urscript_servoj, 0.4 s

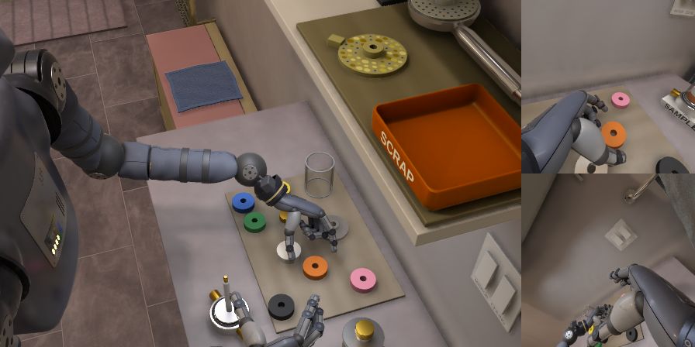R joints -9 28 -5 133 64 -43 60, 428 -85 348, 9 99 -14, 99 -11 -12, 96, tips 15 -12 123, 21 106 124, 4 106 125, -13 107 122, -28 104 102. L joints 5 26 -11 83 61 -40 10, 541 216 62, 8 -65 -75, -99 -12 0, 53, tips 15 0 124, 15 -92 125, 6 -44 74, -10 -40 66, -21 -39 60. Torso joints 904. Camera 379 -590 1140, 5 70 -72, 100 -9 -2
servoj([-0.1648, 0.4910, -0.0913, 2.3137, 1.1135, -0.7440, 1.0498]) # right
rq_move(0) # right
set_thumb([0.015, -0.012, 0.123]) # right
set_index([0.021, 0.106, 0.124]) # right
set_middle([0.004, 0.106, 0.125]) # right
set_ring([-0.013, 0.107, 0.122]) # right
set_little([-0.028, 0.104, 0.102]) # right
servoj([0.0826, 0.4542, -0.1839, 1.4563, 1.0717, -0.6990, 0.1727]) # left
rq_move(115) # left
set_thumb([0.015, 0.000, 0.124]) # left
set_index([0.015, -0.092, 0.125]) # left
set_middle([0.006, -0.044, 0.074]) # left
set_ring([-0.010, -0.040, 0.066]) # left
set_little([-0.021, -0.039, 0.060]) # left
set_torso([0.904])

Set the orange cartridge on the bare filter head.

servoj([0.1222, 0.4036, -0.2169, 1.3070, 1.1349, -0.6292, 0.0422]) # left
rq_move(128) # left
set_thumb([0.015, -0.004, 0.125]) # left
set_index([0.014, -0.090, 0.125]) # left
set_middle([0.006, -0.044, 0.075]) # left
set_little([-0.021, -0.039, 0.059]) # left
